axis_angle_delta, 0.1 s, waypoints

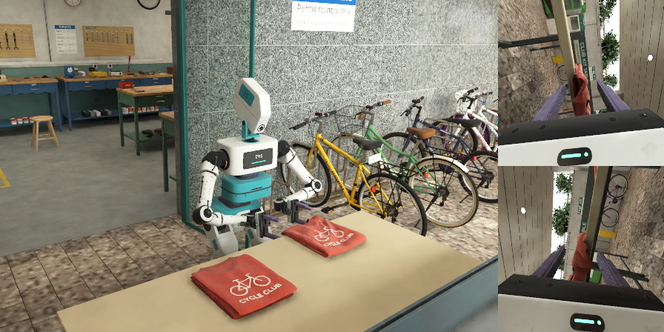R 473 -112 795, 98 0 18, 18 0 -98, 80. L 476 103 809, 100 0 8, -8 0 100, 80. Base. Camera 1959 -1408 1741, -77 57 -30, 59 81 2

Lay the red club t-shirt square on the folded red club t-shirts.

right position: 2.3 -0.2 0.1; rotation: -0.05 -1.00 0.00 4.7
left position: 2.4 0.2 0.1; rotation: -0.03 -1.00 0.01 2.6
base: 0.1 0.0 0.0
